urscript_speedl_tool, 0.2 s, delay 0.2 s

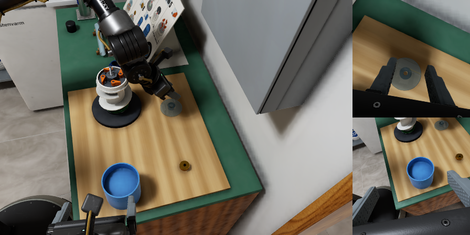R -112 557 184, -7 65 76, 99 -3 12, 110. L 33 728 627, 53 80 29, 49 0 -87, 46. Camera 837, 5 81 58, 100 -6 0

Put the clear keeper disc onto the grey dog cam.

speedl(in_tool([0.000, 0.000, 0.000, 0.00, 0.00, 0.00]), a=5) # right
rq_move(0) # right
speedl(in_tool([-0.052, -0.001, 0.061, 0.31, 0.17, -0.32]), a=5) # left
rq_move(148) # left
